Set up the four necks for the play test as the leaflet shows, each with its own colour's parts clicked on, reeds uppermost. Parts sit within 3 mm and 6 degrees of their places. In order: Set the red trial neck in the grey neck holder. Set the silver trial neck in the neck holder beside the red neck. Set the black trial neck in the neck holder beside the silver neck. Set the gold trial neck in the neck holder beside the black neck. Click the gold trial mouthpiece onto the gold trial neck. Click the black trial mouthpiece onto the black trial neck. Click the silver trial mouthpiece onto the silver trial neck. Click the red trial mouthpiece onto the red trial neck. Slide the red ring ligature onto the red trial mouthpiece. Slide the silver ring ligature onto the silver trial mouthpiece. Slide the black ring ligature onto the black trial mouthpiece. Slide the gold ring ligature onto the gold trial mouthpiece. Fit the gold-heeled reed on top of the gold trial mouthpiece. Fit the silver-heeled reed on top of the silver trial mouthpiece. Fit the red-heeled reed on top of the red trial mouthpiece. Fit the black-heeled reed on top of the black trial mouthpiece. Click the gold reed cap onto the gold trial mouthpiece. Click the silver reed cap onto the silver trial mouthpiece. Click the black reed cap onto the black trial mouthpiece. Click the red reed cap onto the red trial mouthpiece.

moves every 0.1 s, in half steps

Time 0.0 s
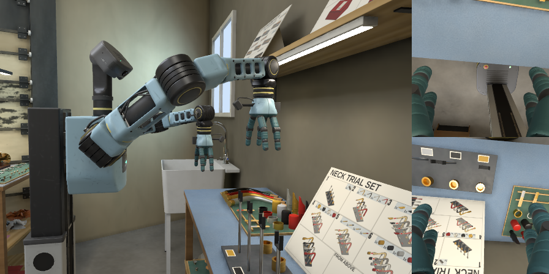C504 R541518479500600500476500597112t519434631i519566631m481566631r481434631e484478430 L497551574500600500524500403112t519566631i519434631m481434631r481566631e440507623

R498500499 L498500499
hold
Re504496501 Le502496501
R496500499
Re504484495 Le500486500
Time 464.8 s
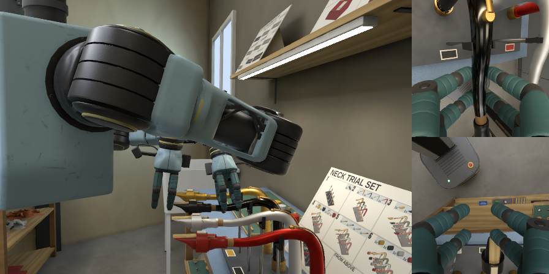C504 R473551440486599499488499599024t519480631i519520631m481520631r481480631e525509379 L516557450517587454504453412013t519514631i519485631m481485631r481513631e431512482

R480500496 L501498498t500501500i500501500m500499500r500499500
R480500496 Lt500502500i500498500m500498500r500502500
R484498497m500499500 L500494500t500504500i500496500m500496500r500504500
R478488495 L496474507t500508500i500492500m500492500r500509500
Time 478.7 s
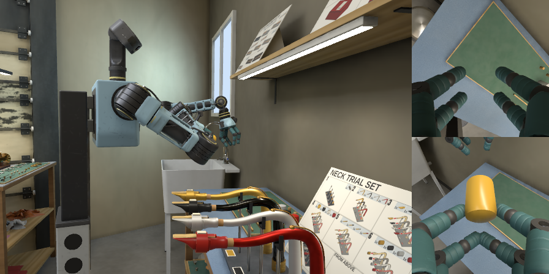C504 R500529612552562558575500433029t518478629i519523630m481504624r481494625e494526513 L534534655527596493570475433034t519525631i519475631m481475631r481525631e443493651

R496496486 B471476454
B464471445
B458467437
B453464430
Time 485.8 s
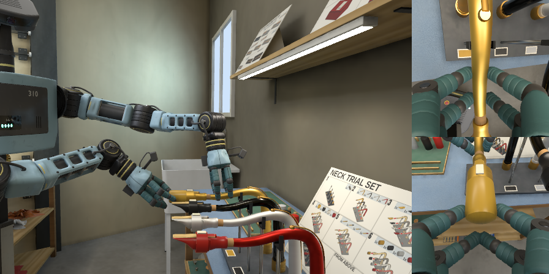C504 R472560472579561508510500400030t518478629i519524631m481504624r481494625e385533406 L513556477516596478508476403012t519514630i519485631m481486631r481513631e442502535

R492500498t500496500i500503500m500503500r500497500 L496494501t500503500i500497500m500497500r500503500
R474498496t500495500i500504499m500504500r500495500 L494478504t500505500i500495500m500495500r500505500
R450492492t500491501i500507500m500517504r500485504 L491456508t500508500i500493500m500493500r500509499
R434476483496494501500i500505500m500519505r500482504e483502461 L489428509t500508500r500509499
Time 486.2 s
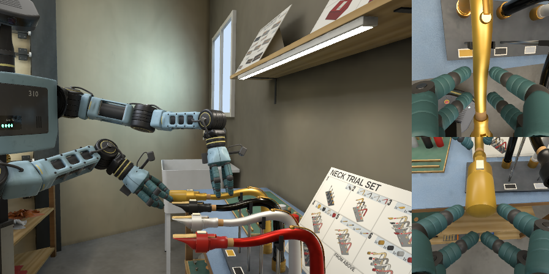C504 R471560472578562508510500400038t518474629i519527630m481508625r481490625e383534404 L513555478516596477508476403020t519518630i519481631m481482631r481517631e442501536

R431460472487488502500t500497501i500502501m500519505r500483505e490488446 L487410508t500504501i500497500r500506500
R443442450472472503500m500512503r500489503 L492406506r500502500
R453434430456456507500t501502501m500507502r500493502 L495416503
R461432412443442509500m500504501 L498444499
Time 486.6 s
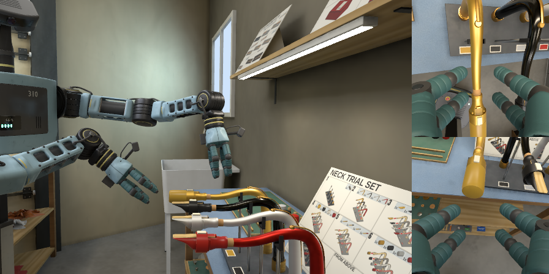C504 R460553467577563509520490403046t518469631i519531631m481527630r481473631e382529393 L512540479516596477508476403030t519523631i519477631m481477631r481524631e443495538

R465436405436434509500e491408396 L496470499
R472440403434432508500m500502500
R481444403434430510500
R491448405432430510500
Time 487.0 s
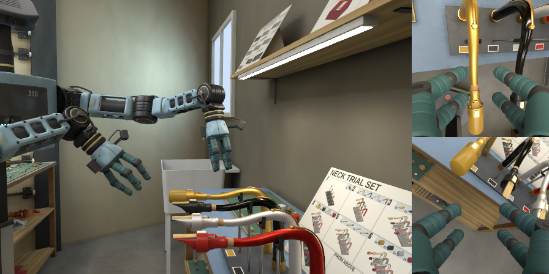C504 R454542449568572512558456432044t519470631i519530631m481530631r481470631e379514376 L512535479516596477508476403030t519523631i519477631m481477631r481523631e443493538

R501452406432430510500
R509456406432430510500
R517460407434432510500
R525462409434432508500
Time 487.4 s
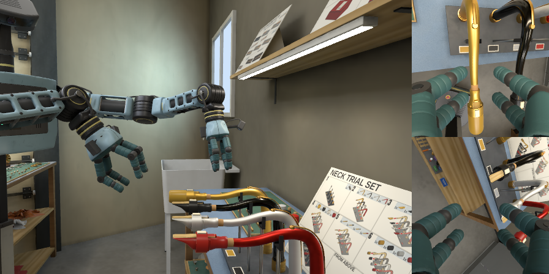C504 R455535434561579509578442476044t519470631i519530631m481531631r481470631e376501368 L512535479516596477508476403030t519523631i519477631m481477631r481523631e443493538

R533466412434432508500
R539470412432432508500
R545474414432432508500
R554478417432430508500e518458510
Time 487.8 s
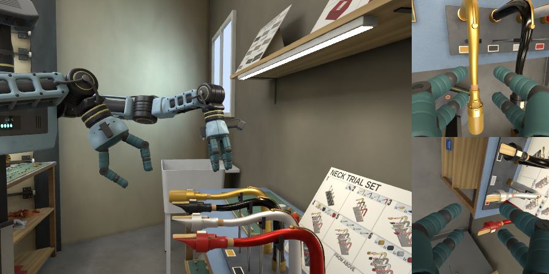C504 R462529417554584499578450538044t519470631i519530631m481531631r481470631e376493366 L512535479516596477508476403030t519523631i519477631m481477631r481523631e443493538

R564484418432430508500
R574488419432432508500
R581490419432434508500
R576492428439440508500
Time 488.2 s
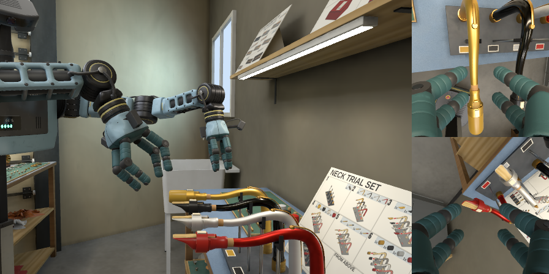C504 R475527402553584488555478580044t519470631i519530631m481531631r481470631e380487370 L512535479516596477508476403030t519523631i519477631m481477631r481523631e443494538

R563494441448448504500
R539496462466466502500
hold
hold
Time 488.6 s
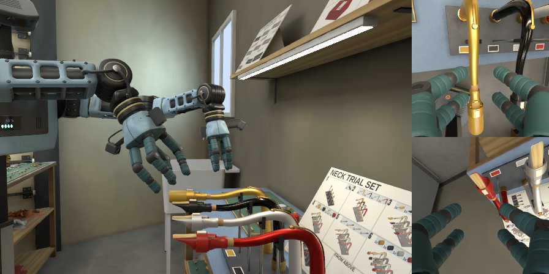C504 R483527394554582481534499594044t519470631i519530631m481531631r481470631e383486373 L512535479516596477508476403030t519523631i519477631m481477631r481523631e443494538

hold
R497500501
R497500501500500500500
hold
hold
L497500501
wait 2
